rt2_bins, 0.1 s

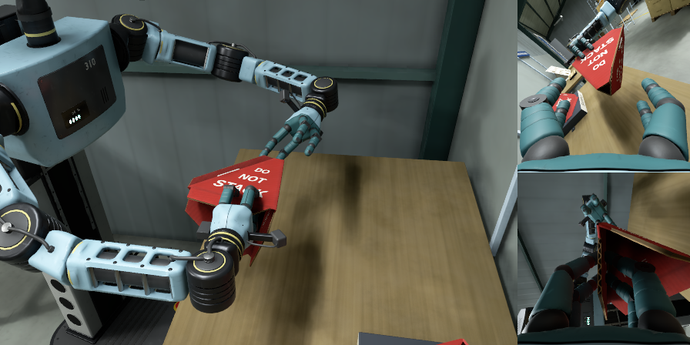R 558 -102 239, -23 96 -13, 4 -13 -99, 0, tips 19 -7 130, 19 6 130, -19 7 130, -19 -5 130. L 560 94 213, -8 -98 -17, -75 18 -64, 102, tips 19 59 131, 19 -59 131, -19 -60 131, -19 59 131. Base. Camera 863 -663 761, -35 72 -59, 91 41 -5

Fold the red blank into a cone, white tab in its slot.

0 128 128 128 128 128 128 255 128 128 128 128 128 128 128 128 128 128 128 128 128 122 127 127 130 128 26 128 126 128 128 130 128 128 131 128 128 126 128 128 128 128
